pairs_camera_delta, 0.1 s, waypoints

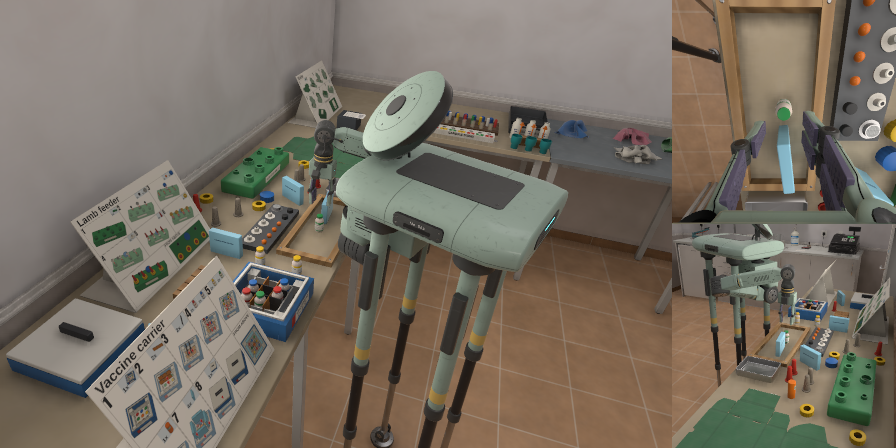R -53 -89 1672, -7 85 52, -95 -22 23, 46. Base. Camera 949, 7 -85 -53

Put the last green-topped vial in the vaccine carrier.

position x=-2 y=+0 z=+0 rotation rx=+0.7 ry=+0.2 rz=-0.3 | base forward=+0 left=+0 turn_left=+0.0
